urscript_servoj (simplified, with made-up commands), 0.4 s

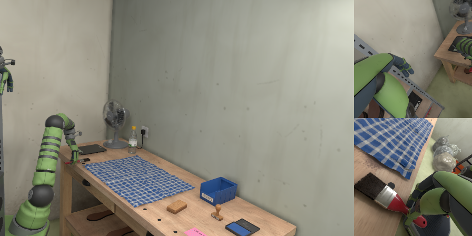R joints -27 34 -36 82 -14 97 147, 576 -315 13, 4 13 -99, -87 -48 -10, 18, tips 15 24 147, 23 57 144, 6 58 144. L joints -89 28 -60 34 -12 109 24, 361 20 508, 0 0 -100, -100 0 0, 118, tips 15 27 141, 23 -110 144, 6 -110 144. Torso joints 216. Camera -1447 -578 816, 95 -21 -21, -19 -98 10
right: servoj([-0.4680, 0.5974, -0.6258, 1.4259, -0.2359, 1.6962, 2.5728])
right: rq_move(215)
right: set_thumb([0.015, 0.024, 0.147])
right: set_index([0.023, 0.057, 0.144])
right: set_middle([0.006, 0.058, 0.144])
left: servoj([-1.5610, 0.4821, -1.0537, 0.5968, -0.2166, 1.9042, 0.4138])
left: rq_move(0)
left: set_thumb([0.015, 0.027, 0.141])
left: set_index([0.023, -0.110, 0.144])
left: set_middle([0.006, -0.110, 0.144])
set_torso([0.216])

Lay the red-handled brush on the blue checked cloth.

right: servoj([-0.4113, 0.5657, -0.6138, 1.3181, -0.3996, 1.7169, 2.2600])
right: rq_move(248)
right: set_thumb([0.015, 0.032, 0.147])
right: set_index([0.023, 0.053, 0.142])
right: set_middle([0.006, 0.054, 0.142])
